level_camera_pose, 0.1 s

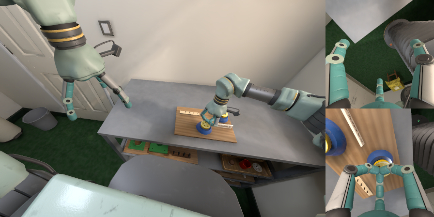R 257 499 347, -4 99 -9, -85 -8 -52, 0, tips 0 -8 132, 6 4 132, -7 4 133. L -181 222 236, 0 100 0, 98 0 -21, 142, tips 0 82 147, 71 -41 147, -71 -41 147. Base. Camera 1428, 0 74 67, 100 0 0
R564625337496599491415492448000t500500500i500500500m500500500 L455556309500600500598500479142t500500500i500500500m500500500 B500500500

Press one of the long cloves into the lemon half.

R564627337495599490415491448000t500505496i494497497m508494492
